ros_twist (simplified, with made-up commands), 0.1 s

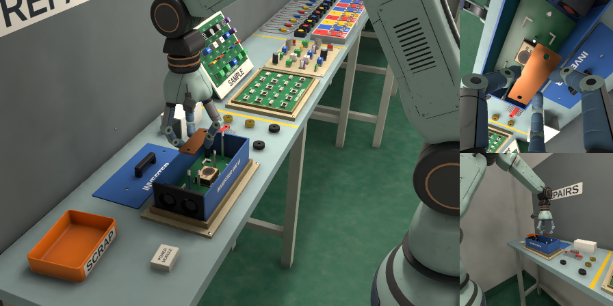R 436 -33 112, -7 0 -100, 100 0 -7, 40, tips 0 -31 146, 22 15 145, -22 15 146. Base. Camera 48 700 613, 33 -77 -54, -92 -39 0

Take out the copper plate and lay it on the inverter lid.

twist: {linear: {x: 0.220, y: 0.003, z: 0.005}, angular: {x: 0.00, y: 0.00, z: 0.00}}
gripper: {position: 0.025}
thumb: {thumb_x: 0.000, thumb_y: 0.000, thumb_z: 0.000}
index: {index_x: 0.000, index_y: 0.000, index_z: 0.000}
middle: {middle_x: 0.000, middle_y: 0.000, middle_z: 0.000}
cmd_vel: {linear: {x: 0.000, y: 0.000}, angular: {z: 0.00}}
